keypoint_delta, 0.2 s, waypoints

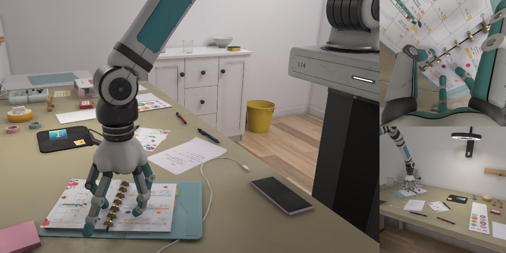R -134 390 584, 0 100 0, 100 0 -3, 60, tips 0 -38 147, 113 -37 129, 23 31 147, -22 31 147, -113 -37 129. Camera 418, 0 35 94, 100 -1 0

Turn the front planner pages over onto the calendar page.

R505501500496501500505501500t500501500i500500500m500500500r501499500l500500500
